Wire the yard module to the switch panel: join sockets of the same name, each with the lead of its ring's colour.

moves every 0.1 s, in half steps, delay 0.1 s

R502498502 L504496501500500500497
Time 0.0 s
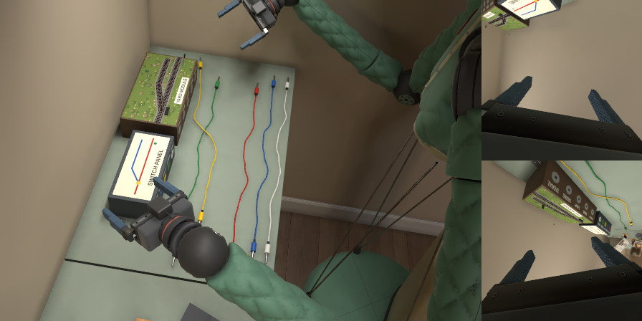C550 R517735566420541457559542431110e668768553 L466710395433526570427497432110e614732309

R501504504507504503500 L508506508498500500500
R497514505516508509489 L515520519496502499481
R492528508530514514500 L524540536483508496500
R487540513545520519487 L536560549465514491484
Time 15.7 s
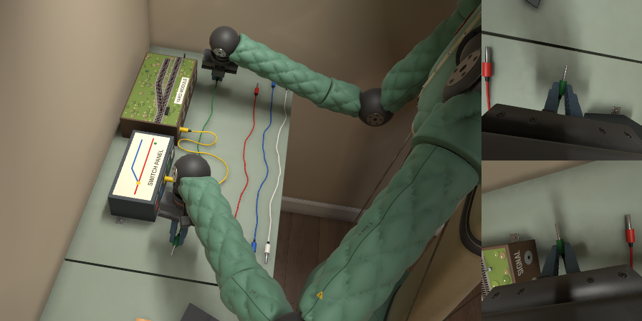C550 R510780568494594534600508496012e633764525 L487783415484595474404491528012e545699317

R506420499503438495500e502492563 L519448584500562500500
R506440499503434495500e509492566 L520462596500566500500
R505460495503434495500e513492565 L519476602500566502500
R505482495503432495500 L519490604500564502500
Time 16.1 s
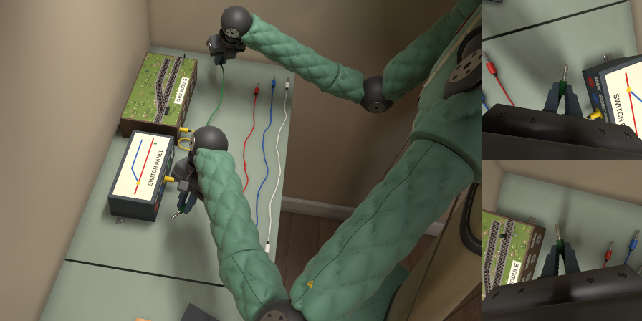C550 R511765567482593530591504541012e636764538 L491773433473595484428492569012e541699322

R505502495503432495500 L521502602500564500500
R503524495503434495500 L517512593500564500500
R501538496503434495500 L514518589502566500500
R497548495501436496500 L509522578502562500500
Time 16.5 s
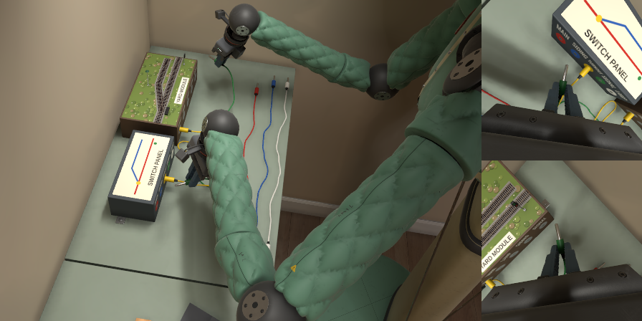C550 R511767566472594522559499581012e643763552 L494774455469595498469492595012e535704332

R493552497501438496500 L504526565502558500500
R490552500503448495500 L499528549500550500500
R486546501502464498500 L492522537500538502500
R484534502500480500500 L489516525500520500500
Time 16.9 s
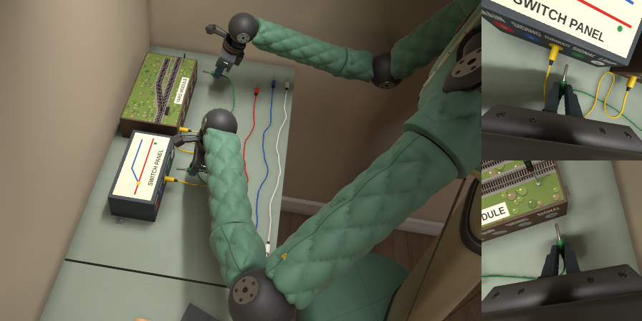C550 R508780566469594510518496598013e648760564 L493781469471595512512491599012e531707340

R486522503 L489512515502506500500
R492510502 L492504508
R496504501500500500500 L495500503
hold
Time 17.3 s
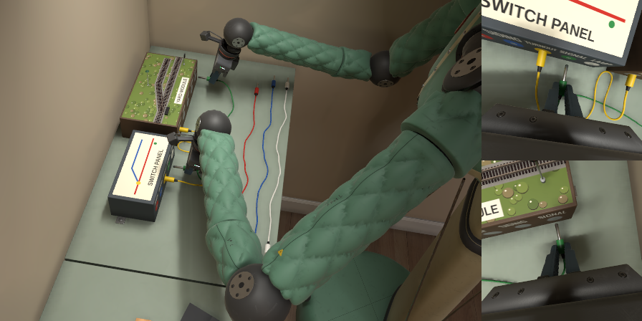C550 R506783566468594509515496599013e647760564 L491783471472595514515490598012e530708342

hold
hold
R498498502 L496498501
R494498501 L488500503
R492498502 L486500503
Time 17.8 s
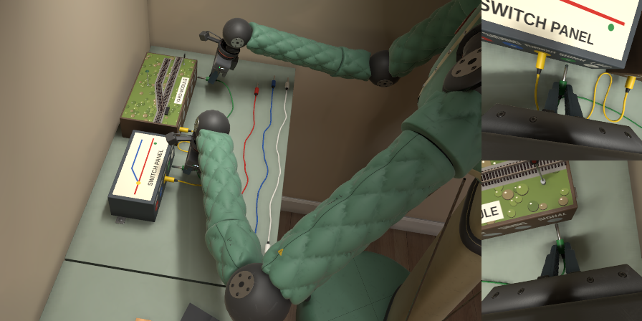C550 R505784566468594509515496599013e646759564 L490784471472595514515490598012e530708342

R492498502 L490498502e499510513
R492496502 L492496502
R490496502 L490498502
R484496504 L484498504
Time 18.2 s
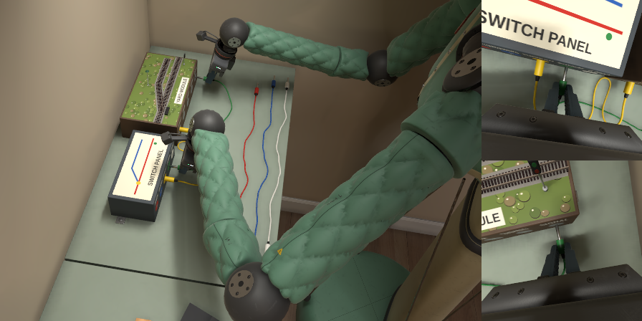C550 R503784566468594509515496599013e644759564 L487784472472595514515490598012e530709343

R480496504 L482498504498500500500
R477498505 L478498503
R475498506 L474498504
R475498506 L472498504
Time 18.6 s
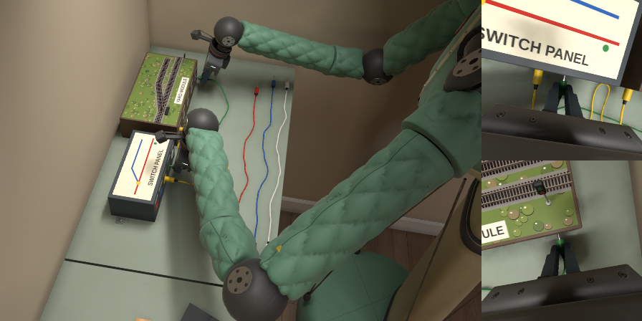C550 R499784567469595509515496599012e640757564 L484784472472595513515491598012e529708345

R471498507 L466498506
R475498506 L470498505
R482498504 L480498504
L482498504
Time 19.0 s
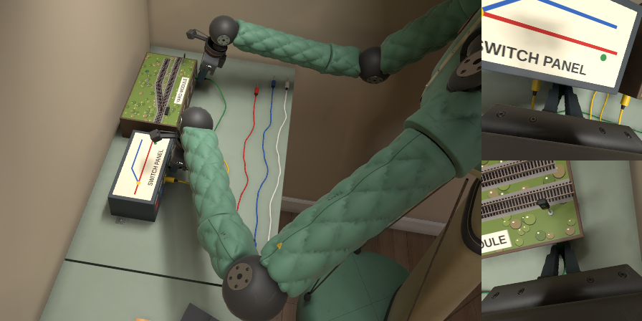C550 R496784567471595509515496599013e636756564 L481784473473596513515491598012e528708346

hold
hold
R498498502 L498498500
R510498500 L510498500
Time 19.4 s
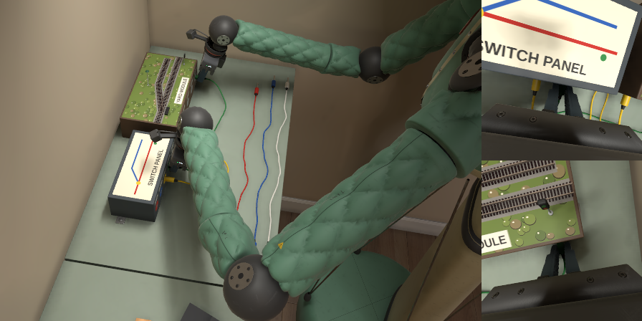C550 R496784567471595509515496599012e635756563 L481784473473596513515491598012e528708347

hold
R506498501 L506498499
hold
hold
